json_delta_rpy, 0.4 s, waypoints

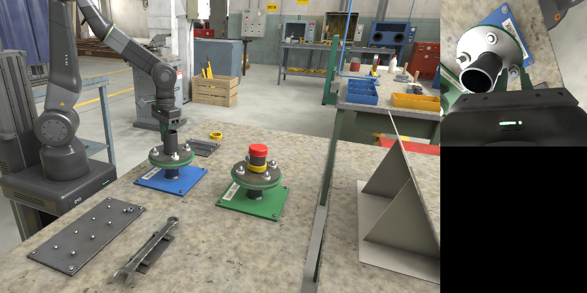R 375 166 125, 0 0 -100, -91 42 0, 25. Base. Camera 910 -653 523, -35 85 -40, 92 39 3

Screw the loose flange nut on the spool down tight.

{"arm": {"position": {"x": -0.2, "y": -0.1, "z": -0.6}, "rotation": {"roll": 0.0, "pitch": 0.0, "yaw": 52.4}}, "base": {"forward": -0.1, "left": 0.1, "turn_left": 0.0}}
